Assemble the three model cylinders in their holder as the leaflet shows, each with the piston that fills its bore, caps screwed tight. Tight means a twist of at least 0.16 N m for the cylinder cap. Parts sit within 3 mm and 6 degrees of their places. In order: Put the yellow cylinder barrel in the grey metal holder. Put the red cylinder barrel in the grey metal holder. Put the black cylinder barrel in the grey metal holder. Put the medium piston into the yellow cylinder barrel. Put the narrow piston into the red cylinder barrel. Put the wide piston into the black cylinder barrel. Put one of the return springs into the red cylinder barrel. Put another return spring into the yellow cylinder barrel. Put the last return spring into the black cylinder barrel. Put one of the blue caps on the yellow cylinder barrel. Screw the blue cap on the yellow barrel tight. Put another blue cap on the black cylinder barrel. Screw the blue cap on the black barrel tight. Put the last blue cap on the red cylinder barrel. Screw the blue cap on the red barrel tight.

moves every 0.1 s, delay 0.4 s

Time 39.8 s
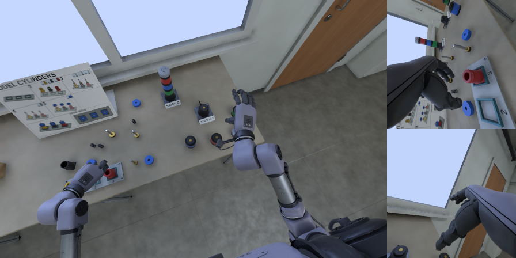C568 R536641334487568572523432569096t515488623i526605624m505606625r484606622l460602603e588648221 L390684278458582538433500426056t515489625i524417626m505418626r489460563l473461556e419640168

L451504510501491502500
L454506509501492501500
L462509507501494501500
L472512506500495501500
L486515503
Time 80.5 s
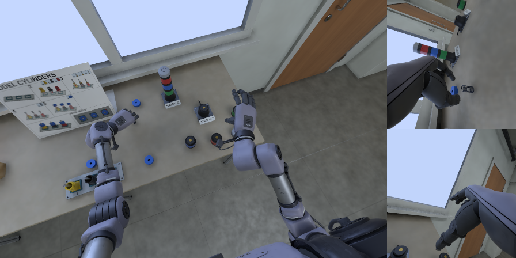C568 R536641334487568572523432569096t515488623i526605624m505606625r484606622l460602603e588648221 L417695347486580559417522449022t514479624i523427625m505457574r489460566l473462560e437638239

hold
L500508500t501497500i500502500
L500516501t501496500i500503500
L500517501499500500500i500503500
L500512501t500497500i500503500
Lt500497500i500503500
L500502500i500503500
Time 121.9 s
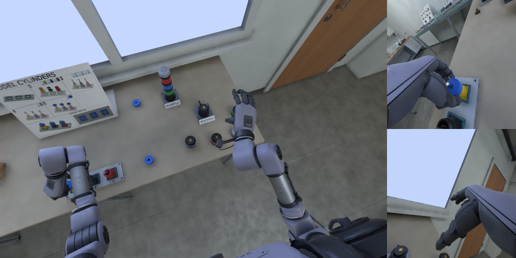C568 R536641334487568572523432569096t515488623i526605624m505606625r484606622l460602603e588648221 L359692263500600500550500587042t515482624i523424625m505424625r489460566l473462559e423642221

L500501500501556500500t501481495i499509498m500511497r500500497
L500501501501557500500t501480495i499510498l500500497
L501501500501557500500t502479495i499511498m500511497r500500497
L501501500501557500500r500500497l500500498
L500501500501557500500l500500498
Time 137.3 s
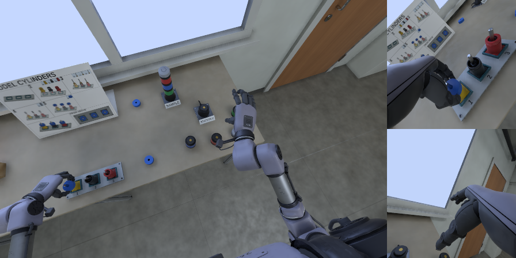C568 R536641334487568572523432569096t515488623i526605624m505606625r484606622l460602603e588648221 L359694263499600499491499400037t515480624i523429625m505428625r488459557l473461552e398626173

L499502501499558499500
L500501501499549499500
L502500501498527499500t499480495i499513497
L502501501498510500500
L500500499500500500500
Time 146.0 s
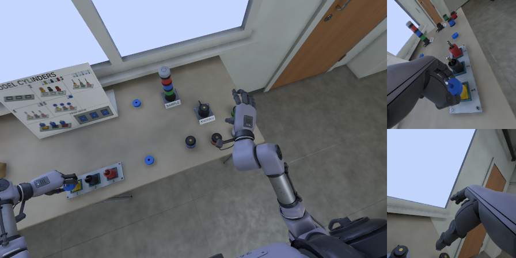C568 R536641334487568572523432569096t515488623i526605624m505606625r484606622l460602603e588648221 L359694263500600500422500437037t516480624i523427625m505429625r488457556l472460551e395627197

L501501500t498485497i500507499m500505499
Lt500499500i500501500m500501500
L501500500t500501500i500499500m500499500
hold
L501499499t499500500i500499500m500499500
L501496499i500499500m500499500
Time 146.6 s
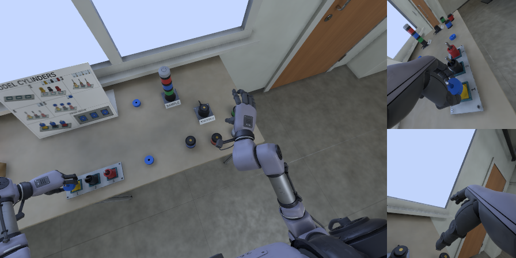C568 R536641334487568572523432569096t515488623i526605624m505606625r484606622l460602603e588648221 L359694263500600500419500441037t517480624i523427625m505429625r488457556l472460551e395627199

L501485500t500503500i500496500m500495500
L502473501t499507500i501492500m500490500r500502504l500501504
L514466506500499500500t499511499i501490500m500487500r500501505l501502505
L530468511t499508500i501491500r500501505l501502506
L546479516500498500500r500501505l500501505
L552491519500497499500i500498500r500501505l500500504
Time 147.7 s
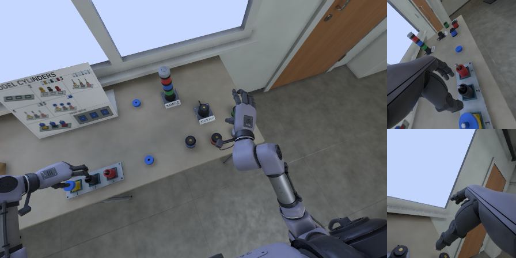C568 R536641334487568572523432569096t515488623i526605624m505606625r484606622l460602603e588648221 L379679270500600500421500439065t515493624i524414626m505414625r489459565l473462559e395627187

L554500521501497499500
L554500521500498500500
L555500521500498500500
L556502521500498500500
L553507520500497500500
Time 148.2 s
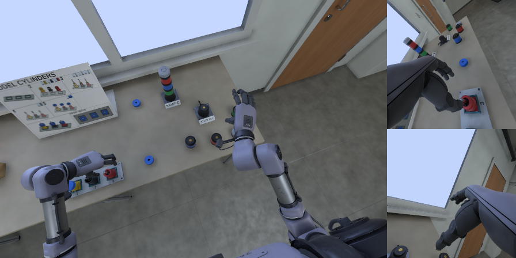C568 R536641334487568572523432569096t515488623i526605624m505606625r484606622l460602603e588648221 L407679281500600500424500435064t515493624i524414626m505414625r489460566l473462559e414642193

L547519518
L537532514499499500500
L520539507
L507538502500499501500
L500530499
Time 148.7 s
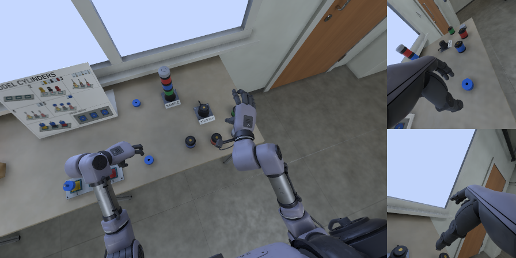C568 R536641334487568572523432569096t515488623i526605624m505606625r484606622l460602603e588648221 L435681292500600501427501432064t515493624i524414626m505414625r489460566l473462559e448652208

L500520499501500500500
L499509500
hold
hold
hold
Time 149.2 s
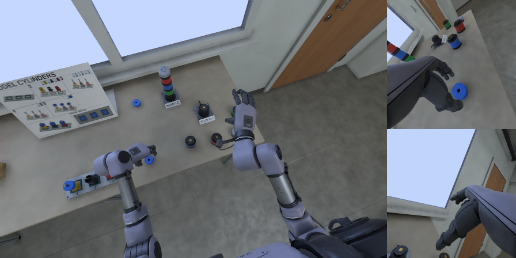C568 R536641334487568572523432569096t515488623i526605624m505606625r484606622l460602603e588648221 L443698294500600499428500431064t515493624i524414626m505414625r489460566l473462559e461652210

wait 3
L501507500t500496500i500503500m500503500
L501514500t500495500i500505500m500505500
L501516500t500495500
L500511500t500495500i500505500m500505500
L500506500t500496500i500505500m500505500
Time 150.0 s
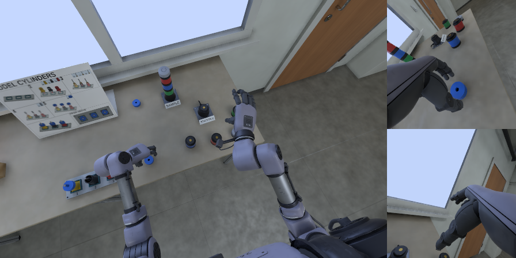C568 R536641334487568572523432569096t515488623i526605624m505606625r484606622l460602603e588648221 L442700294500600500428500431064t515493624i524414626m505414625r489460566l473462559e460652210

Lt500496500i500505500
Lt500496500i500505500m500504500
Lt500496500i500505500m500504500
Lt500496500i499505500m500504500
Lt500496500i499505500m500504500
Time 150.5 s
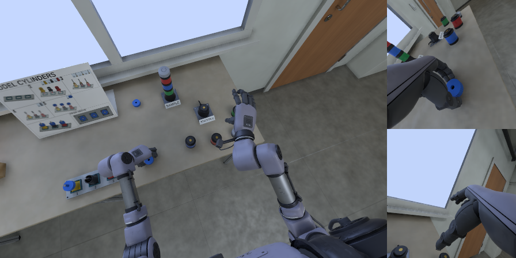C568 R536641334487568572523432569096t515488623i526605624m505606625r484606622l460602603e588648221 L443706294500600500428500431049t515485624i523421626m505421625r489460566l473462559e460652209

Lt500501500i500501500m500504500
Lm500504501
Lt500495499i500504499m500501500
Lt500486498i499507499m500502499r500500498l500500498
Lr500500497
Lt501487498i499507499m500504498l500500497
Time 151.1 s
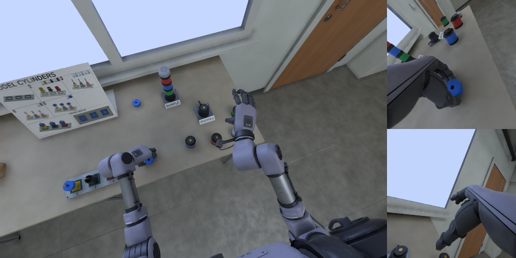C568 R536641334487568572523432569096t515488623i526605624m505606625r484606622l460602603e588648221 L443706294500600500428500431041t515483625i523427626m505427625r489460566l473462559e460652209

Lt502487498i499508498m500506498r500500497
Lt502486497i499509498m500507498r500500497l500500498
L500498500t502485497l500500498
L500486500i499509498r500500497l500500498
L499473500500499500500t502484497l500499498
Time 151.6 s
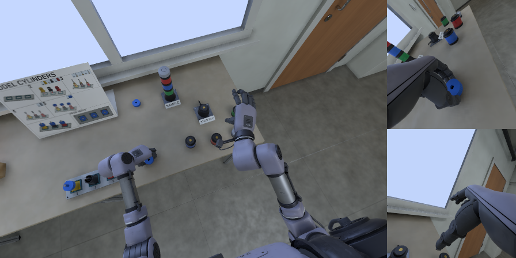C568 R536641334487568572523432569096t515488623i526605624m505606625r484606622l460602603e588648221 L443706294500600500428500431038t514481624i523428626m505427625r489460563l473462557e460652209

L495459498500497500500r500499497l500499498
L487454495500493500500t502482496i499510498m500508498l500499498
L472460490499485500500t502480496i499511498r500499498l500499498
L459472485499477500500r500499499
L450483481500472500500t502481496r500499499l500499499
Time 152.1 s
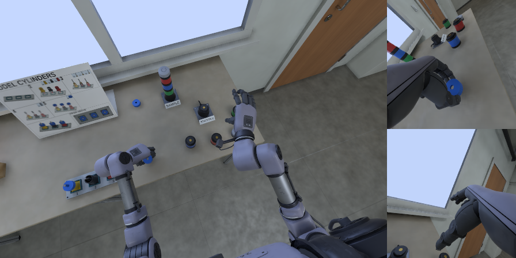C568 R536641334487568572523432569096t515488623i526605624m505606625r484606622l460602603e588648221 L442698294500600500428500430038t515481624i523428625m505428625r489460559l473462554e461652209

L447490479500470500500r500499499l500499499
L447493480500470500500
L446493480500470500500
L447493480500470500500
L446493480500470500500
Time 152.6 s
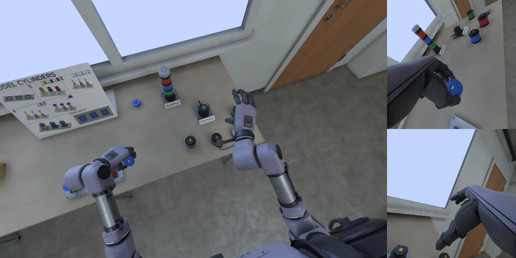C568 R536641334487568572523432569096t515488623i526605624m505606625r484606622l460602603e588648221 L424682287500600500457500410037t515480624i523428626m505428625r488458556l472460551e449653199

L447494480500470500500
L449496481500471501500
L455502483500474501500
L465508487500480501500
L481512493500489500500
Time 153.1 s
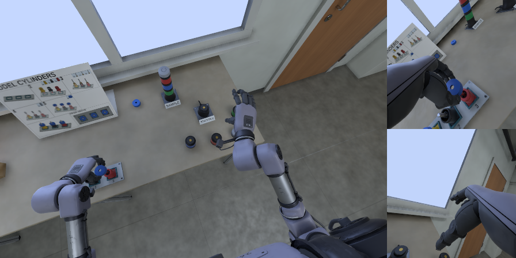C568 R536641334487568572523432569096t515488623i526605624m505606625r484606622l460602603e588648221 L397678277501600500510500400037t515480624i523428626m505428625r488457556l472460551e426646180

L494514497
L500509499
L501504500500500501500
hold
hold
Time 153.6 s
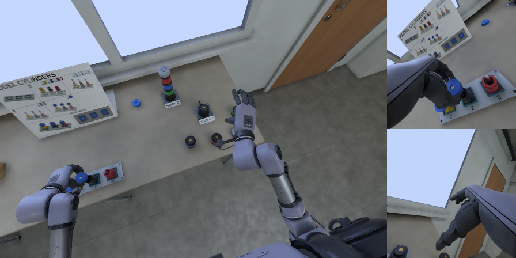C568 R536641334487568572523432569096t515488623i526605624m505606625r484606622l460602603e588648221 L379681270501600500543499410037t515480624i523428626m505428625r488457556l472460551e415639171

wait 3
L500501500
L499502499
L499505499
L499508500
L500509501
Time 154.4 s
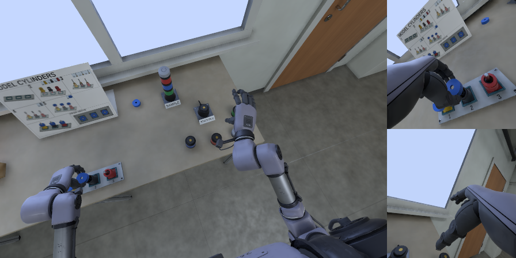C568 R536641334487568572523432569096t515488623i526605624m505606625r484606622l460602603e588648221 L379682270500600500543500410037t515480624i523428626m505428625r488457556l472460551e417640172

L500508500
L500508500
L500509500
L500510500
L500511500
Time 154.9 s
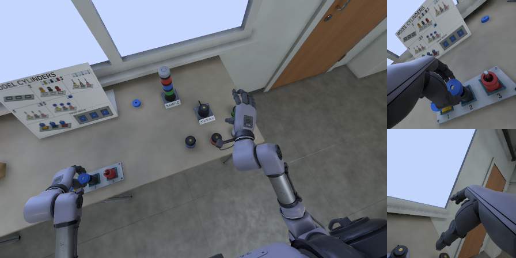C568 R536641334487568572523432569096t515488623i526605624m505606625r484606622l460602603e588648221 L379685270500600500543500410037t515480624i523428626m505428625r488457556l472460551e418641172

L501510500
L501508500
hold
hold
hold
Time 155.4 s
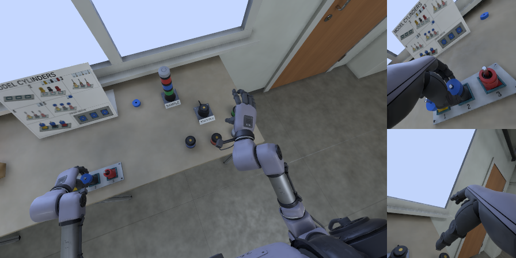C568 R536641334487568572523432569096t515488623i526605624m505606625r484606622l460602603e588648221 L379690270500600500543500410037t515480624i523428626m505428625r488457556l472460551e421642173

L500501500500508500500t503479495i499512497m500509497
L501501500500517500500t504478495i499513497
L501501500500532500500
L501502500499544500500t502478495
L500502499499550499500
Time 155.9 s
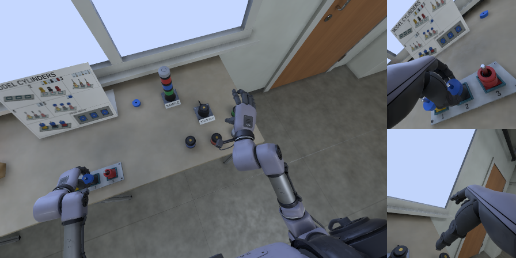C568 R536641334487568572523432569096t515488623i526605624m505606625r484606622l460602603e588648221 L379692270500600500542500409037t515480624i523428626m505428625r488457556l472460551e422643173

L501501499500550499500
L500501499500551499500
L500501499500551499500
L500501499500552499500
L500501499500552499500
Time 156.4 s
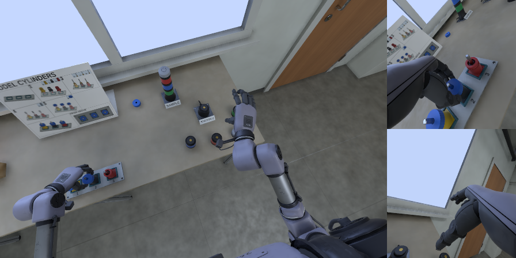C568 R536641334487568572523432569096t515488623i526605624m505606625r484606622l460602603e588648221 L379692270499600499476499403037t517480624i523428625m505429624r488457556l472460551e408635174

L500501500499552500500
L500501500499548500500
L500501500499531500500
Lt500478495
hold
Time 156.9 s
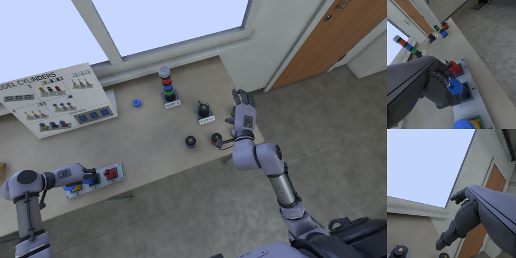C568 R536641334487568572523432569096t515488623i526605624m505606625r484606622l460602603e588648221 L379692270500600501409500459037t517480624i523428625m505429624r488457556l472460551e402634195

L500501500499500500500
hold
L500500500500500500500
hold
hold
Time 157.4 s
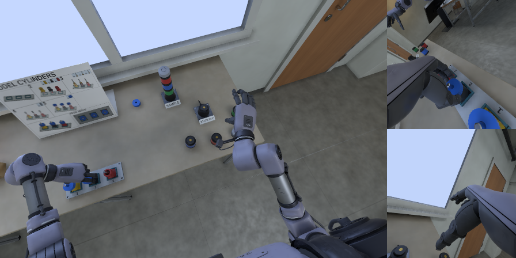C568 R542639330488568572524432569096t515488623i526605624m505606625r484606622l460602603e593647216 L385691267500600501400500495037t516480624i523428625m505429624r488457556l472460551e410632208

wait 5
Lt500479495i499512497m500508498
L500501500500499500500t500490498i500506499m500504499
L500501501499498500500t501500500i500500501m500501500
L500501501499495500500t500501500i500499500m500499500
L500500501500489500500
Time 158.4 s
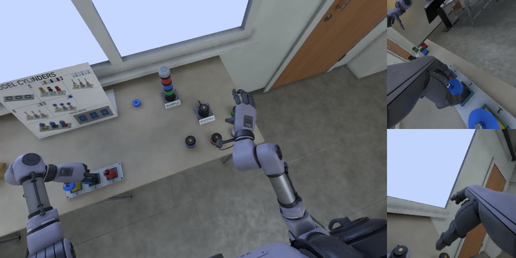C568 R536641334487568572523432569096t515488623i526605624m505606625r484606622l460602603e588648221 L379692270500600501400500494037t516480624i523428625m505429625r488457556l472460551e405634211

L500500499500473501500t500501500i500499499m500499500
L500500499500457501500t500501500i500499500m500498500
L500500499501448500500t500505500i501494500m500495500r500500501l500500501
L500500500501446499500t500505500i501493500m500493500r500501505l500501504
L501500500501446499500t500503500i500495500r500503506l501503505
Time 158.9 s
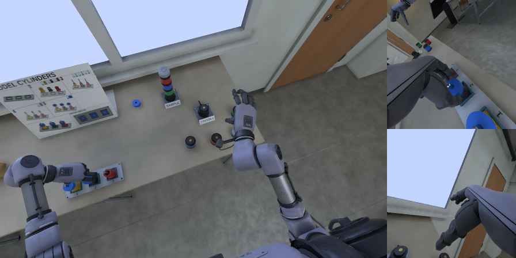C568 R536641334487568572523432569096t515488623i526605624m505606625r484606622l460602603e588648221 L379692270500600500402500481041t516483624i523426626m505427625r488457556l472460551e405634209

L501500500501446500500t500501500r500503507l501502506
L501500501502447501500r500501505l500502505
L501500502502446501500r500500504
L501500501501446501500
L501500501501446501500l500500501
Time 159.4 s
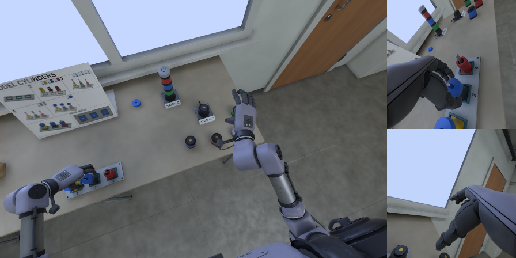C568 R536641334487568572523432569096t515488623i526605624m505606625r484606622l460602603e588648221 L379692270500600498456499410052t516487624i524420626m505420625r489460561l473462555e403633182

L501500501500447501500
L500500501500446501500
L499499501500445501500
L500500501499445501500
L500500501499446501500
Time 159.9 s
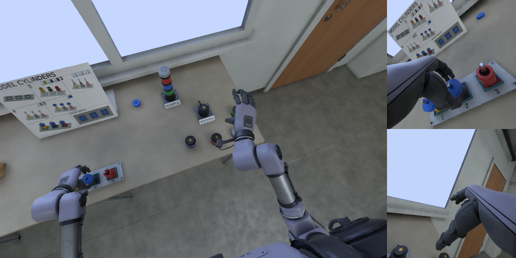C568 R536641334487568572523432569096t515488623i526605624m505606625r484606622l460602603e588648221 L379692270501600500547499412053t516487624i524419626m505419625r489460566l473463559e421642173

L500500501499445501500
L500500500498446501500
L500499500498446501500
L500499501499446500500
L500499501499450500500
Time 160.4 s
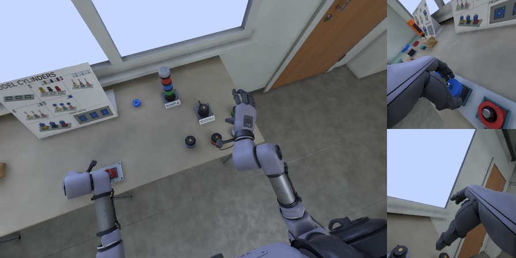C568 R536641334487568572523432569096t515488623i526605624m505606625r484606622l460602603e588648221 L379692270501600501599499490053t516487624i524419626m505419625r489460566l473463560e441652193

L499499500498466500500
hold
hold
hold
hold
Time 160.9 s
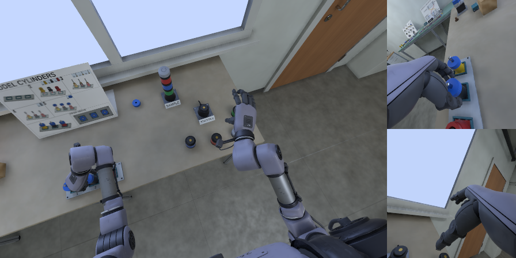C568 R536641334487568572523432569096t515488623i526605624m505606625r484606622l460602603e588648221 L379692270500600501569499573053t516487624i524420626m505419625r489460566l473463560e441649217

hold
hold
Lt499498500i500502500m500501500
L501500501500501500500t499495500i500505500m500505500
L501500501500502500500
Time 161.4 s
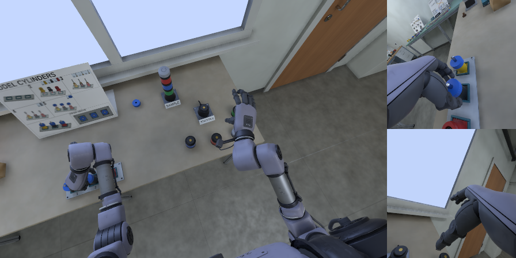C568 R536641334487568572523432569096t515488623i526605624m505606625r484606622l460602603e588648221 L379692270500600500565500576053t516487624i524420626m505419625r489460566l473463560e439647221

L500500500500503500500t500495500i499505500m500505500
L499500499500505501500t500496500i499506500m500504500
L500500500500511500500t500496500m500499500
L501501500500527500500t501500500i500501500m500500501
L501501500501544500500t501492499i500504499m500503499r500500499l500500499
L501502499500552500500t501484497i499509498m500508498r500500497l500500497
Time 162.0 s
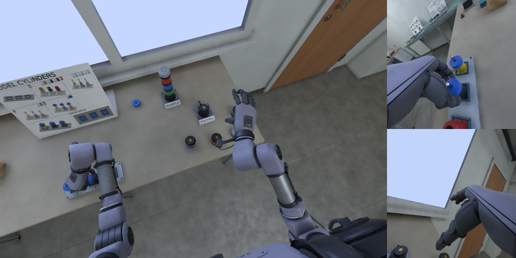C568 R536641334487568572523432569096t515488623i526605624m505606625r484606622l460602603e588648221 L379692270500600500568500574042t515482624i523425626m505424625r489460566l473463560e440647220

L501501499500554500500t501479495i499511497m500511497
L500501500501555500500r500500497
L500501500501554500500t501479495i499512498m500511497r500500497l500500498
L500500500501554500500l500500498
L500500500501554500500r500500497l500500498
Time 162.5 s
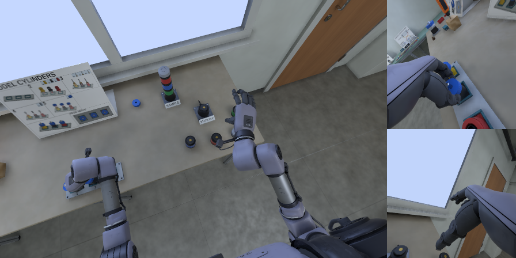C569 R539636328487568572523432569096t515488623i526605624m505606625r484606622l460602603e591644215 L382688264500600499598500519037t516479624i523427625m505426625r489460564l473463558e447647200

L500501500501554500500r500499497l500500498
L500501500501554499500
L499501500501553499500r500499498l500499498
L499501500501554499500
L499501500501554499500i499510498m500509498r500499498l500499498
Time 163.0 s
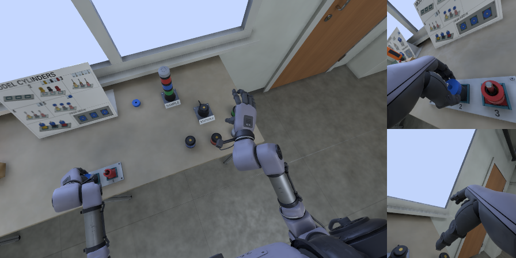C568 R542639330488568572524432569096t515488623i526605624m505606625r484606622l460602603e593647216 L385691267500600499571500429036t515479624i523429625m505427625r489460560l473463555e439648179

L499501500501554499500
L499501500500553499500
L499501501500554499500r500499500l500499499
L499501501500554499500
L499501501500555499500
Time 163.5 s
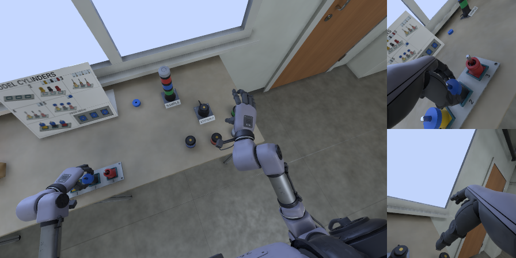C568 R542639330488568572524432569096t515488623i526605624m505606625r484606622l460602603e593647216 L385691267499600499483499402036t516480624i523429625m505428625r488458556l473462552e415635170

L499501501499554499500
L500501502499551499500
L501501502499532499500
L501501501499514499500
L501500499500498500500
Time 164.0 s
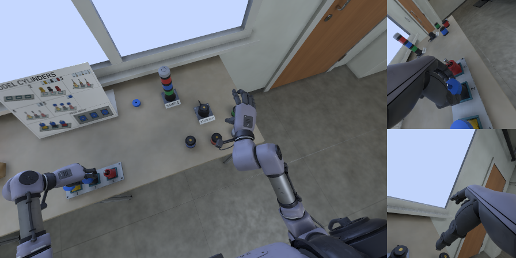C568 R542639330488568572524432569096t515488623i526605624m505606625r484606622l460602603e593647216 L385691266499600501409499458036t516479624i523429626m505427625r488457556l472461551e408633191

hold
hold
hold
hold
L500501501
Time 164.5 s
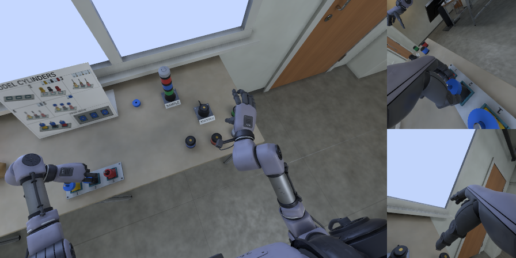C568 R536641334487568572523432569096t515488623i526605624m505606625r484606622l460602603e588648221 L379692270500600501400500491037t515479624i523429626m505427625r488457556l472461551e405634211

Lt500486497i500507498m500506498l500499500
L500501502499499500500t500497500i500502500m500502500l500499500
L501501502499497500500t500501500i500499500m500499500l500501500
L501501502500494500500l500501500
L501501500500486500500t500500499i500499500m500499500
L500500500500469500500i500499500m500499500
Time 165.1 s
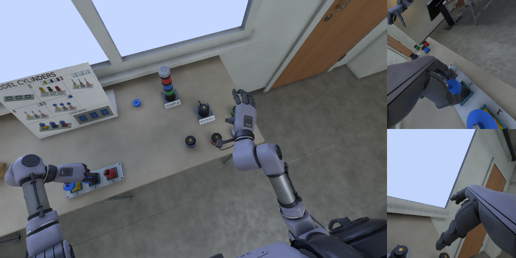C568 R542639330488568572524432569096t515488623i526605624m505606625r484606622l460602603e593647216 L384691267500600501400500491037t515479624i523429626m505427625r488457556l472460551e410632207

L500500499500454500500t500502500i500496500m500496500
L500500499500448500500t500506500i501491500m500493500r500501504l500501503
L501500500501446499500m500495500r500502506l500501504
L501500501501446500500t500503500i500496500r500503507l500501506
L501500500501447500500r500501505l500501505
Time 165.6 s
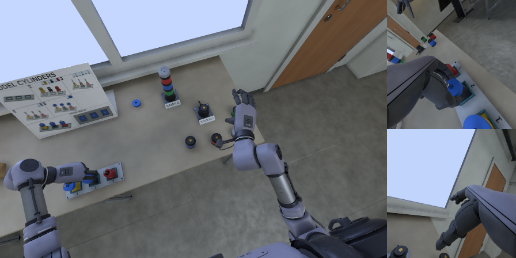C568 R536641334487568572523432569096t515488623i526605624m505606625r484606622l460602603e588648221 L379693270499600500406499467042t515483624i523426626m505426626r488457556l472461551e404634203

L501500500502447500500r500500504l500501504
L501500500502447501500t500499500l500500503
L501500501501446501500r500500502
L500500501500446501500
L499500501500445501500
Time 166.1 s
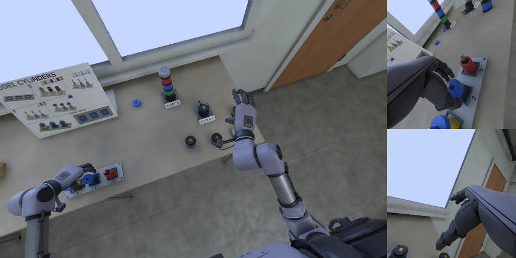C568 R536641334487568572523432569096t515488623i526605624m505606625r484606622l460602603e588648221 L379693270500600498471498404054t515488624i524419626m505420626r489460563l473462557e406634177

L499500501500446501500
L500500501499447501500
L500500501499446501500
L500500500499445501500
L500500500498446501500
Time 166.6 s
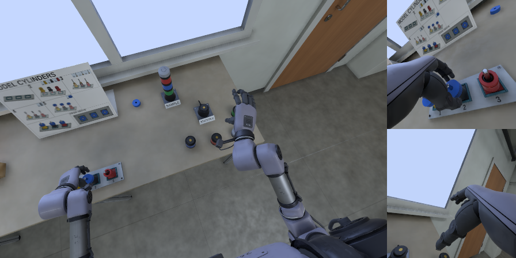C568 R536641334487568572523432569096t515488623i526605624m505606625r484606622l460602603e588648221 L379692271501600500562499421053t515487624i524419626m505420626r489460566l473462560e428646177

L499499500498447501500
L499499501498447501500
L499499500498446500500
L500499500499453500500
L500499499499471501500
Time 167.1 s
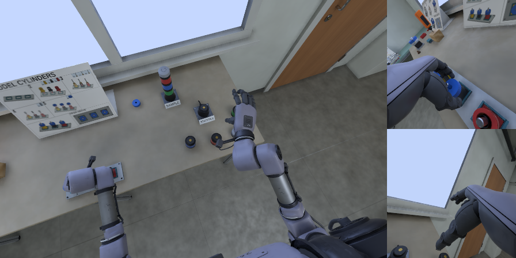C568 R536641334487568572523432569096t515488623i526605624m505606625r484606622l460602603e588648221 L379693271501600501600499505053t515487624i524419626m505420626r489460566l473462560e443652200

L500499499498489500500
hold
hold
L500500500500501500500t500497500i500502499m500503499
L500501499500502500500t500495500i500505499m500506499
